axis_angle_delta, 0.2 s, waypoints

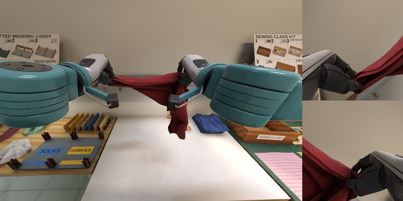R 508 -106 1270, 77 1 -64, 64 2 77, 0, tips 22 51 119, 21 74 126, 5 43 108. L 506 139 1272, 77 1 -64, -64 -1 -77, 0, tips 16 -42 125, 22 -53 126, 3 -46 125. Base. Head 0 28. Camera 169 0 1368, 89 0 -46, 0 -100 0

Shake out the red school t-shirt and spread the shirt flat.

right position: 0.0 0.0 0.0; thumb: -0.5 0.7 -0.3; index: 0.0 0.0 0.0; middle: 0.0 -0.7 -0.7
left position: 0.0 0.0 0.0; thumb: 0.2 -3.2 -1.6; index: -0.3 2.3 -1.1; middle: 0.1 1.0 -0.6
